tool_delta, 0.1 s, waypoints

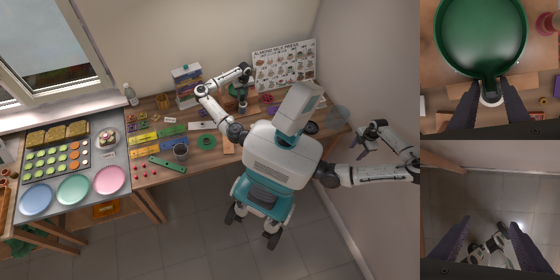R 751 1262 703, 0 100 0, 18 0 -98, 70. L 146 1267 1144, 0 100 0, 97 0 25, 37. Base. Camera 1391, -5 84 54, 100 5 0

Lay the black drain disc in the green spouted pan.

R500501499500500500500 L500500490499500500500 B500500500
